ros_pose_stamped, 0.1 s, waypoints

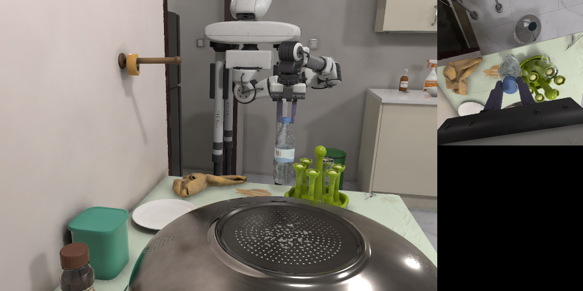R 637 190 260, 1 0 -100, 0 100 0, 30. Camera 1884 213 515, -94 -19 -28, -20 98 1
pose: {position: {x: 0.6372, y: 0.1898, z: 0.2597}, orientation: {x: 0.000, y: 1.000, z: 0.000, w: 0.005}}
gripper: {position: 0.0302}

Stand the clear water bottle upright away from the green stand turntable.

pose: {position: {x: 0.7102, y: 0.1337, z: 0.2597}, orientation: {x: 0.000, y: 1.000, z: 0.000, w: 0.000}}
gripper: {position: 0.0001}
